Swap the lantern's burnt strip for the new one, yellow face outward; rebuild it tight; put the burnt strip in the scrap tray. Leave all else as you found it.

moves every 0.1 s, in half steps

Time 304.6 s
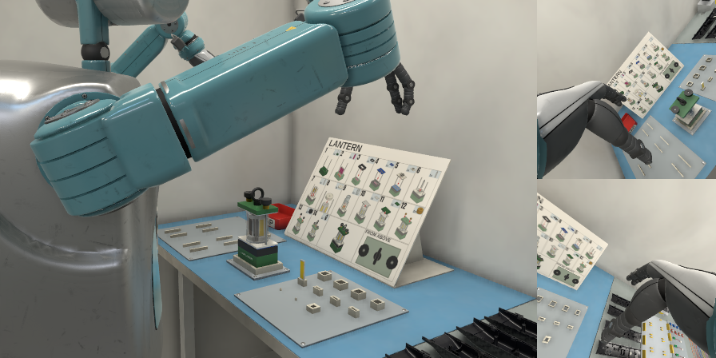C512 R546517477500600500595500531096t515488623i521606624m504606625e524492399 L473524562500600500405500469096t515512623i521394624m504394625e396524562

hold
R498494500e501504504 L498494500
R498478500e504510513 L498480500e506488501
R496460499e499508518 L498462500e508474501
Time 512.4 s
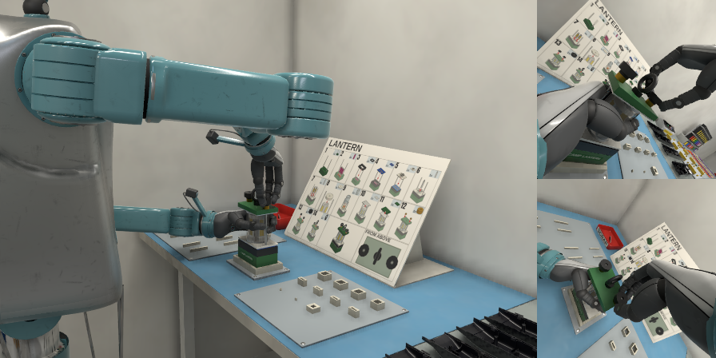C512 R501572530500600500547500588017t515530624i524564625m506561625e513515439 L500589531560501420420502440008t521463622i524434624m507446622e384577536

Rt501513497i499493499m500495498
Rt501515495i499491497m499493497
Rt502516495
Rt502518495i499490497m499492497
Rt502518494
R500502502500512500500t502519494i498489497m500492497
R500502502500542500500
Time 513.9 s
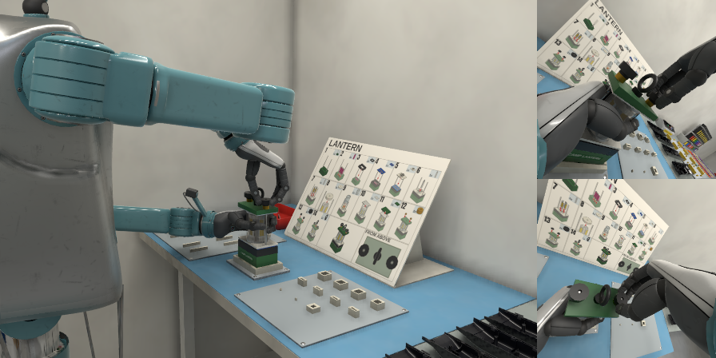C512 R500572530500600500600500497015t512531624i524561625m507560625e498519461 L500589531560501420420502440008t521463622i524434624m507446622e385577536

R502502502500568500500e454496547
R504502503500540498500t510526490
R504502503
hold
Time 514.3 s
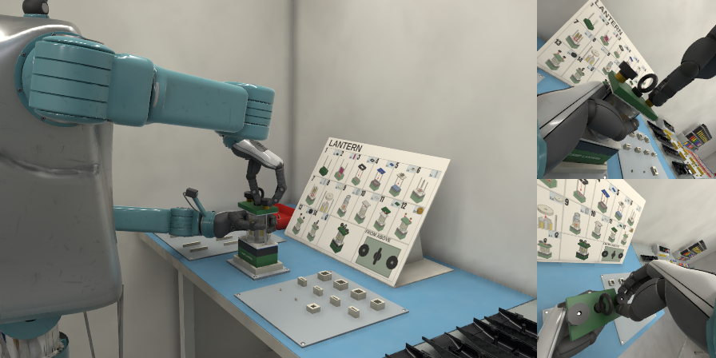C512 R500572530500600500594500466015t511531624i524561625m507560625e492519468 L500589531560501420420502440008t521463622i524434624m507446622e385577536

hold
Rt506516496i498493498m499493497 L496516499t499485495i499506499m499506498
Rt501503500i500499500m500499500 L498510500t500497500i500501500m500501500
Rt500499500i500501500m500501500 L498504498t500501500i500499500m500499500
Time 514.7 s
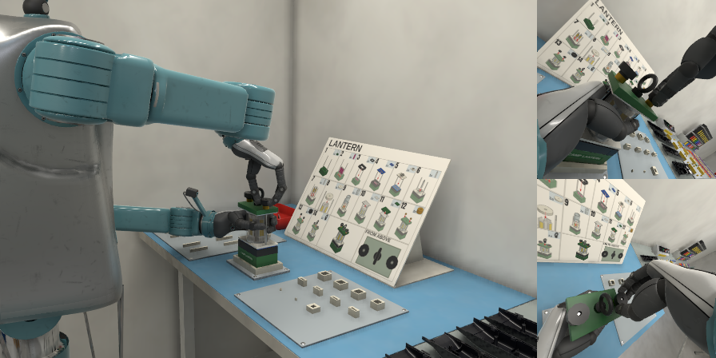C512 R500572530500600500594500466017t511530624i524562625m507561625e492519468 L500589531560501420420501440010t521465622i524433624m508446623e384577537

R504498501t500499500i500502500m500502500 L498498498t500500499i500499500m500499499
R504476501t501499500i500502500m500502500e504480501 L498496498t500500499i500499500m500499499
R502452498t501499500i500503500m500502500e511456498 Lt500501500i500498500m500498500
R500448490500490500500t503495499i500507500m500507500e520458491 Lt498509501i500492500m500488501
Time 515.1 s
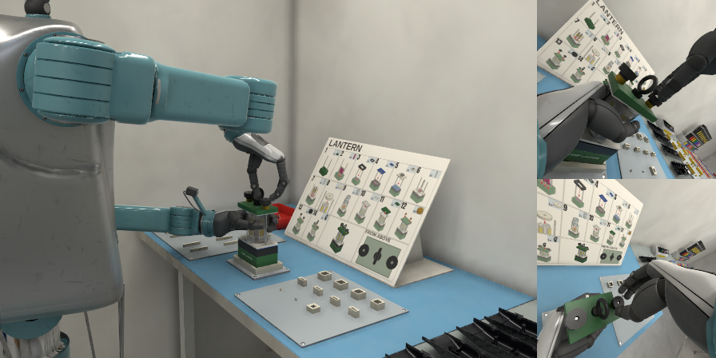C512 R501567530500600500594500466021t511527625i524564625m507563626e493514468 L500588531560500420420500440015t521467622i525430624m508443622e384577537

R495462483500480502500t503496500i500506500e528474478 L500500498500500500500t496519502i499483501m501475502
R495478479500470502500e536484465 Lt495524502i499476501m499473502
R495488479500464500500e536484463 Lt496522501i499478500m499477501
R496494477500460500500t501500500i499500500e537474459 Li500489500
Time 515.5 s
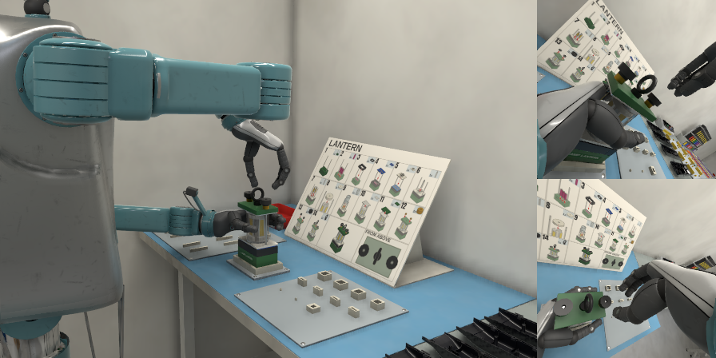C512 R500561526500600500599500485031t514523624i524570625m507569626e500510461 L500588531560500420420500440064t516490624i524406625m507415625e384577537

R496496475500460500500e535470457 Lt499507500i500499500m499494500
R496496473498460500500e534478455 Li500504500
R494496473498460502500e532486453 L500500502i500505500
R494496475500460502500 L491498515i500505500
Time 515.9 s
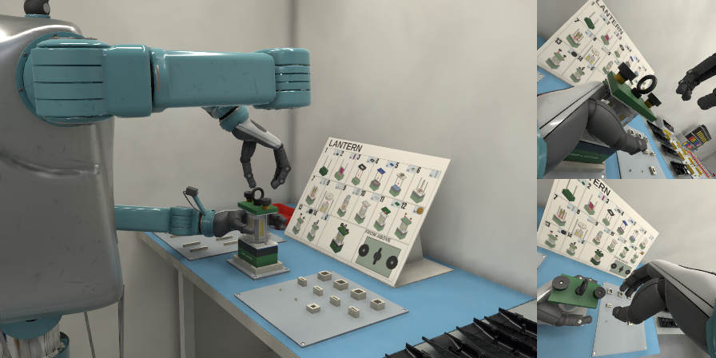C512 R499560521500600500599500514031t515524624i524570625m507569626e507505452 L500588531560500420420500440074t515497624i524406625m507409625e384577537

R494494473500460500500 L481496529
R494494473500460500500 L473494540
R494496475500462500500 L471492544
R496496477500468502500 L468486549
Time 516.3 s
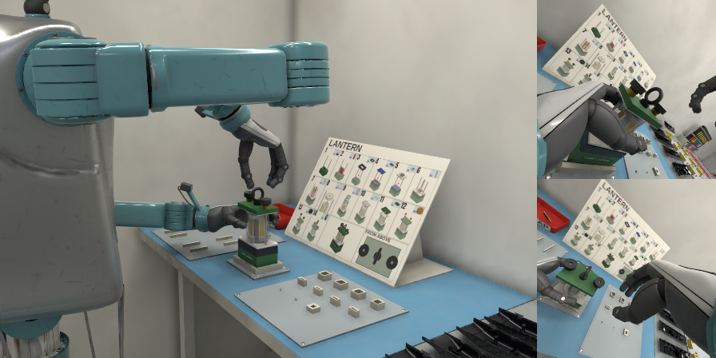C512 R498559515501600500591499542031t515524624i524570625m507569626e512503442 L495587538560500420420500440072t515497624i524409625m506409625e380576540

R497498481500474502500 L467480555
R497498491500484500500 L464466561
L461456563e464474547
R500500500 L459448564
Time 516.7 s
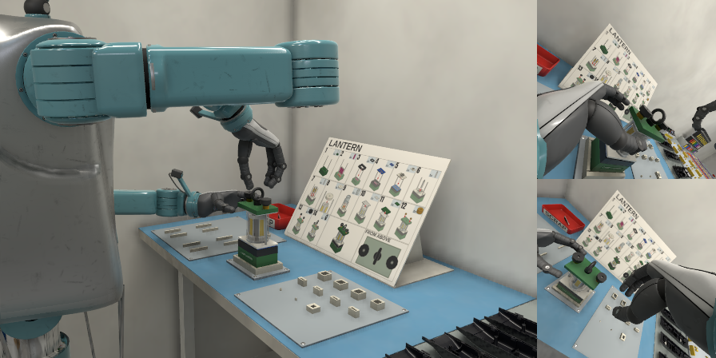C512 R497558513500600500585500553031t515524624i524570625m507569626e514503437 L488580551560500420420500440072t515497624i524409625m506409625e373572548

L459448564
L461448565
L463448563
L464452557
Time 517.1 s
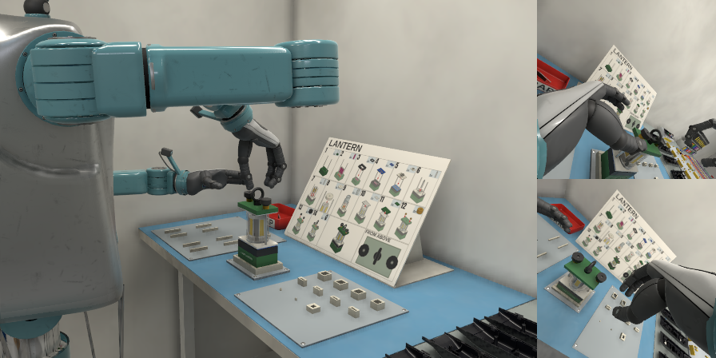C512 R497558513500600500585500553031t515524624i524570625m507569626e514503437 L479569564560500420420500440072t515497624i524409625m506409625e366566557

L470460548
L483476528
hold
hold
